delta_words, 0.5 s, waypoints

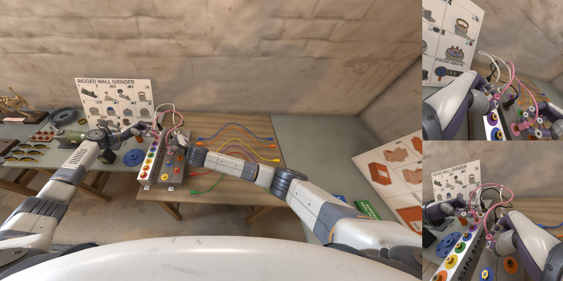R -203 561 403, -76 65 7, 4 -6 100, 3, tips 16 34 124, 17 59 126, 7 45 62, -11 43 56, -22 42 51. L -300 540 477, 92 40 -4, -4 -1 -100, 3, tips 14 -34 124, 16 -59 125, 6 -45 62, -10 -43 56, -22 -42 51. Base. Head 0 52. Camera 655, 0 78 62, 100 0 0

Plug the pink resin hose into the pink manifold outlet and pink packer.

R down 7 ccw 2 close 3t502526489i504474487r500500500l500500500 L down 6 near 1 ccw 1 close 3t503473488i506526487m500500500r500500500l500500500 B500500500 E499500
